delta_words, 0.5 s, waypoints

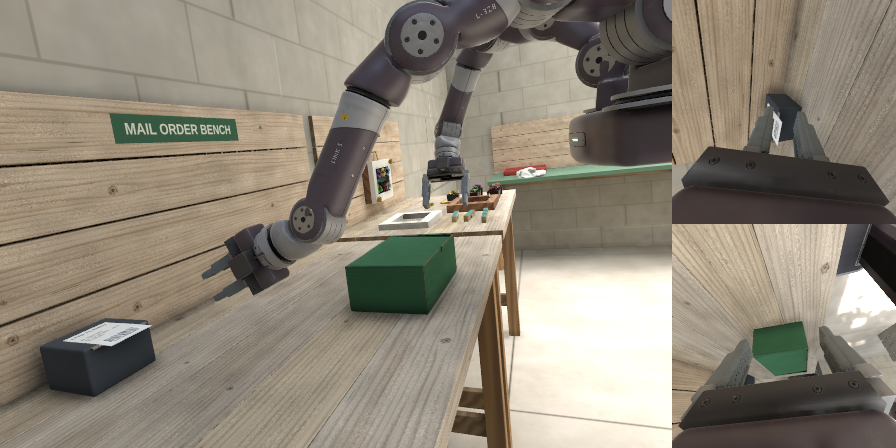R 277 151 1157, -24 85 -47, 90 1 -44, 94. L -222 175 692, -83 41 38, 37 91 -18, 30. Base. Camera 301, -2 15 99, 99 13 0

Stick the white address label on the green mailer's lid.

R left 6 up 1 near 6 tipaway 0 L left 6 down 5 near 6 tipaway 0 B534585503
